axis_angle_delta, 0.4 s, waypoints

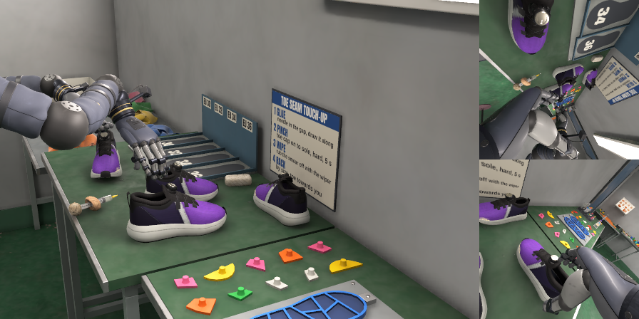R 545 -35 1016, 6 -2 -100, 57 -82 5, 84, tips 15 -3 124, 21 96 125, 4 96 125, -13 97 122, -28 97 106. L 449 272 1104, 62 -71 33, -15 31 94, 96, tips 15 12 123, 21 -106 124, 4 -106 125, -13 -107 122, -28 -104 102. Base. Camera 440 -1322 1504, 24 91 -34, 97 -25 0

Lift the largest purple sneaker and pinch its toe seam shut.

right position: 6.0 -4.4 0.1; rotation: 0.07 0.10 -0.99 29.1; gripper: 8.4; thumb: 0.0 0.0 0.0; middle: 0.0 0.0 0.0; ring: 0.0 0.0 0.0; little: 0.1 0.0 -0.1
left position: 0.0 0.0 0.0
base: 0.0 0.0 0.0
